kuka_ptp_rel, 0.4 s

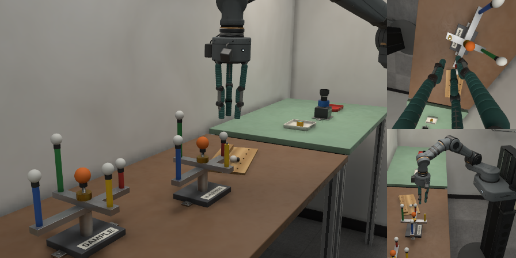R joints 54 -78 48 66 -22 77 45, 579 69 1030, 2 0 -100, 67 74 1, 33. Torso joints 844. Base. Camera 327 1143 1253, 30 -92 -24, -95 -31 0

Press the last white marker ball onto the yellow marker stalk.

PTP_REL {A1 5.96, A2 4.66, A3 2.81, A4 1.84, A5 2.28, A6 -5.62, A7 -4.48}
GRIP(32.6)
